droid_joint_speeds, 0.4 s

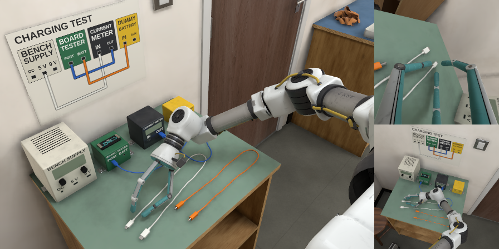R joints 70 33 -108 68 -25 55 128, 526 49 836, -25 82 -52, 75 50 43, 30, tips 0 -21 200, 18 11 200, -19 11 199. Torso joints 387. Camera 13 280 1593, 60 -49 -64, -64 -77 -1

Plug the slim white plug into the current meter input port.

[-0.05, -0.11, 0.00, -0.07, 0.01, -0.03, -0.02, 0.87, 0.000, 0.006, 0.000, -0.006, -0.003, 0.000, 0.002, -0.004, 0.000, 0.000]
